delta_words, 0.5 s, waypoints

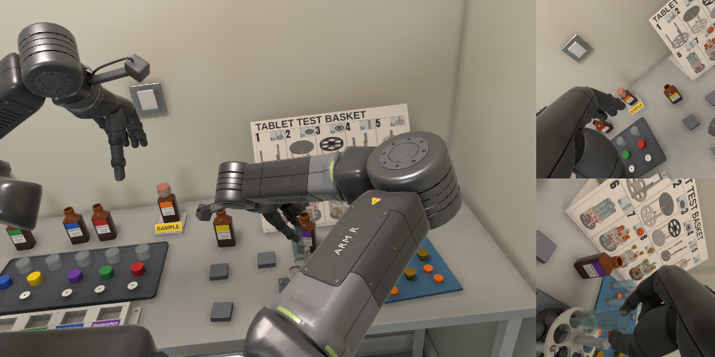R -5 553 703, 46 89 -6, 15 -1 99, 11, tips 16 28 125, 15 63 126, 7 44 68, -10 41 60, -21 41 55. L -272 314 643, 0 100 0, -2 0 -100, 96, tips 15 12 123, 21 -106 124, 4 -106 125, -13 -107 122, -28 -104 102. Base. Camera 721, -6 51 86, 99 11 0

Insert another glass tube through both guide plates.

R down 9 away 2 tipnear 2 tipright 2 close 11t499506499i501494498m500500501r500500500l500499501 L right 0 B500500500
